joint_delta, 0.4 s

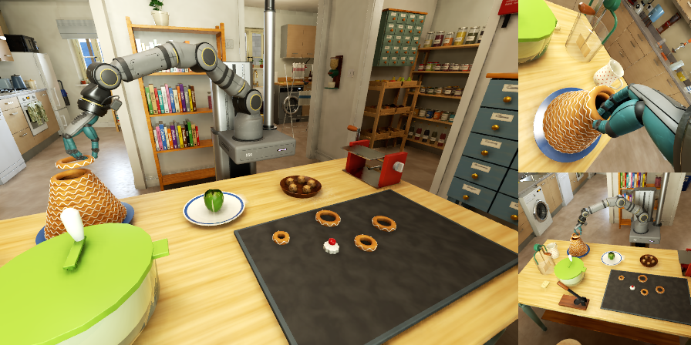R joints 69 44 4 61 -8 44 9, 302 -551 218, -3 10 -99, 31 -94 -11, 9, tips 13 30 104, 17 50 105, 4 52 105. Torso joints 581. Base. Camera 1023 -360 433, -84 36 -41, 39 92 -1

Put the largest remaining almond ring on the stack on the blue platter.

R499549485430499515519491t502515494i499490496m500495498 B500500500
